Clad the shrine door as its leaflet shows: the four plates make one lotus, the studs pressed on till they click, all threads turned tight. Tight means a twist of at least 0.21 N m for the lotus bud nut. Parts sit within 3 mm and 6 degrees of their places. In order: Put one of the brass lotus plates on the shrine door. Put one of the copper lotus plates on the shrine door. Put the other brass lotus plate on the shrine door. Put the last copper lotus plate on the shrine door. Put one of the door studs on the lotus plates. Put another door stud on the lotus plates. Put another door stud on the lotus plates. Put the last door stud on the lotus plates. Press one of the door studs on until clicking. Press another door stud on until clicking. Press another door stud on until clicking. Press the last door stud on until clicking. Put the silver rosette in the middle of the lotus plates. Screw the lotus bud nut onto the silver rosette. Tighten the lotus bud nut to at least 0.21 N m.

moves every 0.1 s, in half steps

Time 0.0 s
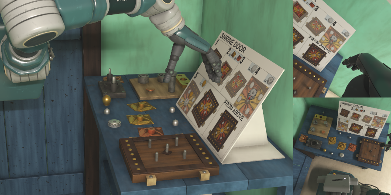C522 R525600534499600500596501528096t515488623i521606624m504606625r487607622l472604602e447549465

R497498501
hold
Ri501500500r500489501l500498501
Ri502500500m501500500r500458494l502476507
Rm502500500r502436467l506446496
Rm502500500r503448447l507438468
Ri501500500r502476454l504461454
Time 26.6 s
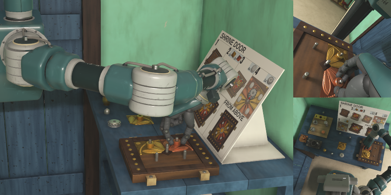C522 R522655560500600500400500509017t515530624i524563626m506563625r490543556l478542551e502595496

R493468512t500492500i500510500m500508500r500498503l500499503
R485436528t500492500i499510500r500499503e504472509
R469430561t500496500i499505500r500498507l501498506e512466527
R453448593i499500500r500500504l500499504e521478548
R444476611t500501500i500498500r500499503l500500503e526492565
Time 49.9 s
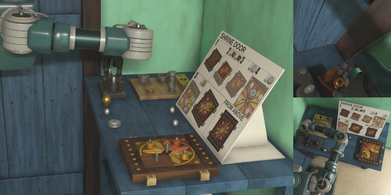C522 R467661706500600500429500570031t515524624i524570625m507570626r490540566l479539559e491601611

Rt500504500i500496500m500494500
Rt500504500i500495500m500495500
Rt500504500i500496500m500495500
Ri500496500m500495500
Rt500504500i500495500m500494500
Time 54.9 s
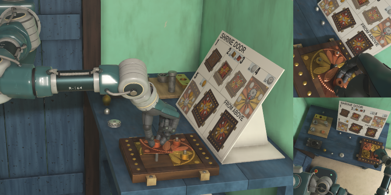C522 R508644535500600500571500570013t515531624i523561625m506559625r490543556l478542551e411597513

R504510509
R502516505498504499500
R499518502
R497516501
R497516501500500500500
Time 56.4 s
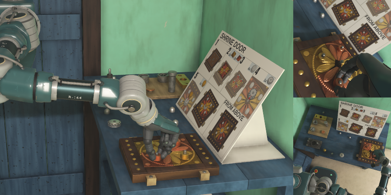C522 R508654536501600500574500567013t515531624i523561625m506558625r490543556l478542551e411597513

hold
R499502502500492500500
R499498502500484500500
R499498502500480500500
R499498502500482500500
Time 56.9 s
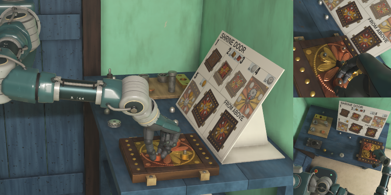C522 R508654536500600500568500573013t515531624i523561625m505558625r490543556l478542551e413597513

R499504502500488500500
R499508502e511506501
R499508502
hold
Rt501516495m500494498
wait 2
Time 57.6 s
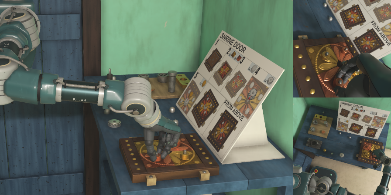C522 R509655536501600500564499577013t515531624i523561625m505558625r490543556l478542551e414598513

hold
R499506502
hold
hold
R499498502
R499492502
R499492502
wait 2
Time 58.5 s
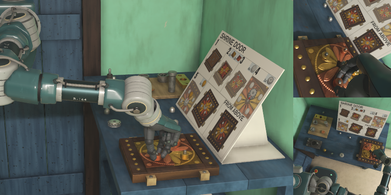C522 R509654536500600500564500577013t515531624i523561625m505558625r490543556l478542551e414598513

hold
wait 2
R498498504500502500500
R498502504
R498506504
R499508502t502516494
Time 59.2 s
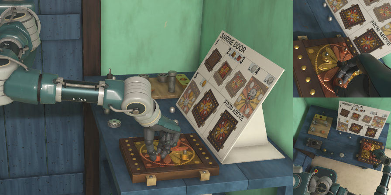C522 R508654536500600500565500576013t515531624i523561625m505558625r490543556l478542551e414598513

hold
R497504501
hold
hold
R499504502
R499506502
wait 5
R497504501499496502500
R497500501499492502500
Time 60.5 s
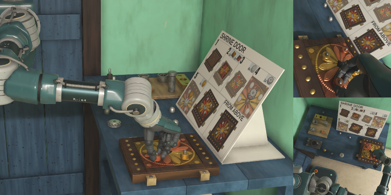C522 R508655536500600500564500577013t515531624i523561625m505558625r490543556l478542551e414597513

R499500502499490502500
R498500504500490500500
R496504503
R497506501
hold
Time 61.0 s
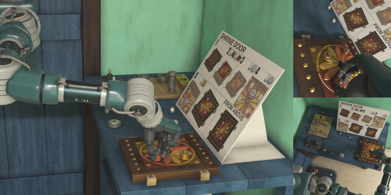C522 R509655536501600500560499580013t516531624i523561625m505557625r490543556l478542551e415597513

hold
R497500501499506502500
R497496501499512502500
R496496500500512500500
R494496499500508500500
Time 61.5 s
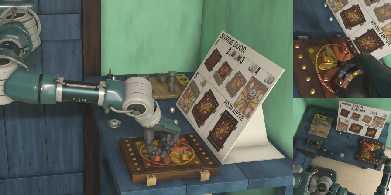C522 R508654536500600501565500576013t515532623i523562625m505558625r490543556l478542551e414597513

R496498500
R497502501t501515496i499490497
R497506501
R497508501
R496508500
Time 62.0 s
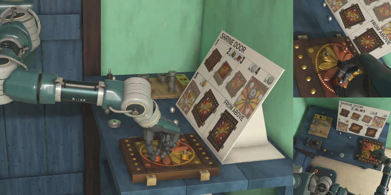C522 R508655536500600500566500576012t515532624i524562625m505558625r490543556l478542551e414597513

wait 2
R497504501500498500500t502520493i497487496m500490495
R497500501500496500500t502521492i497486495m500489494
R497500501500490500500t502522492
R497500501500486500500
R496500503498486499500
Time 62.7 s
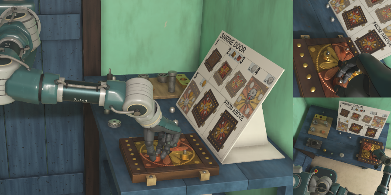C522 R508655536500600500561500579012t516533624i524562625m505558625r490543556l478542551e415597513

R496500503498486499500
R496500503500488500500
R496502500
R495504502
R495506502500498500500
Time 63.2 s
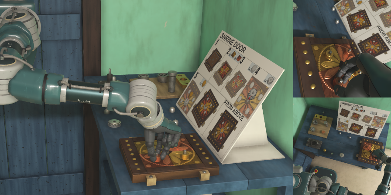C522 R508655536500600500555500584012t517533624i524562625m505558624r490543556l478542551e417597513

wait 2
R497502501t500517494i498489496m500493497
R499500502499502502500t500506498i499496499m500497499
Rt500499500i500501500m500501500
Rt500499500i500501500
Rt500498500i500502500m500502500
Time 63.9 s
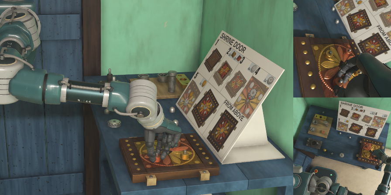C522 R508655536500600500555500584015t517531624i524563625m505559625r490543556l478542551e417597513

R497494501t500498500i500502500m500503500
R498458504500502500500t500494500i500506500m500508500r500499501l500499501
R498418508500508500500t499494500i499507500m501511500r500499502
R497396535498516499500i499505500r500498506l501498505e487508499
R493400567500524500500t498498500i500501500m501504500r500499504l501499504
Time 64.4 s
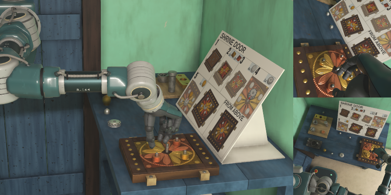C522 R508642538500600500559500580030t516525624i524571625m506570625r490541558l478540552e415597513

R492434603500530500500i500499500r500497504l501499506
R490472627500534500500m500499501r500498503
R490494638500536500500r500499503l500499504
R491498641501540498500r500500502l500500502
R490500643503542499500
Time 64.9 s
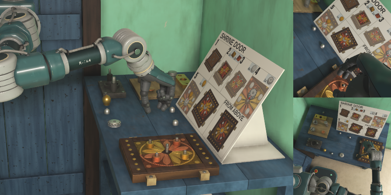C522 R506634569500600499581501559031t515524624i524570625m506570626r490539564l478539559e417595513

R490498643503544499500r500501501
R488498642502546501500r500501501
R488498642500546500500r500501501
R489500640500546500500r500500501e650472564
R494498640501544498500r500500501e660464590
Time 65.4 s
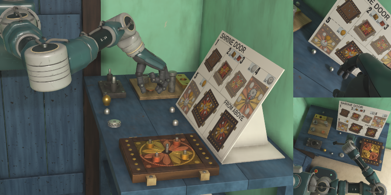C522 R503634605499600499597501523031t515524624i524570625m506570626r490540565l478539559e447590523

R505498640501542498500e660458620
R520500639500542500500
R542498631500538500500
R561498622500534500500
R573498616501530498500
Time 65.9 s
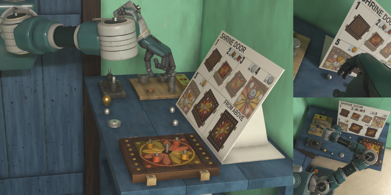C522 R511634639500600499599500488031t515524624i524570625m506570626r490540566l478539559e482583558

R577498613501526498500e554494635
R580500612501518498500e539496629
R580498612e527500622
R580500612501502498500e517506619
R581498610e508506623
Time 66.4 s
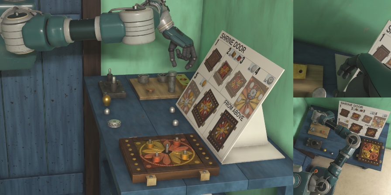C522 R531634668499600499597500475031t515524624i524570625m506570626r490540566l478539559e491582592

R583500611e498508629
R579508610
R568532601
R552556588
R533568564
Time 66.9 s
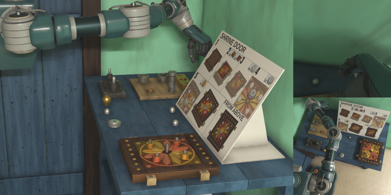C522 R550640695499600499597501474031t515524624i524570625m506570626r490540566l478539559e487588626

R516564541
R507542517
R503516504
hold
hold
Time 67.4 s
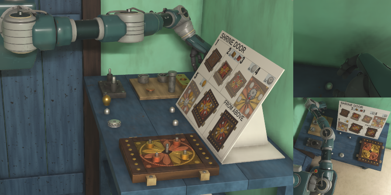C522 R552649701500600500597500475031t515524624i524570625m506570626r490540566l478539559e484594635

hold
hold
hold
R498498499
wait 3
R496520498t500501500i500499500m500498499
R496542500t501507499i500496499m500496498r500500499l501500499
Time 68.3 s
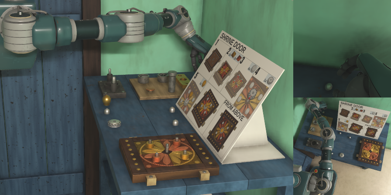C522 R552650701500600500597500475030t515524624i524569625m506569625r490540566l478539559e484595635

R497554501t500502500i500499500m500498500r500501500l501500500
R497552501t500507499i500497499m500497499r500500499l500500499
R496542500t499497501i500501501m500502501r500500501l500500501
R496530500
R498516499t500496501m500502501
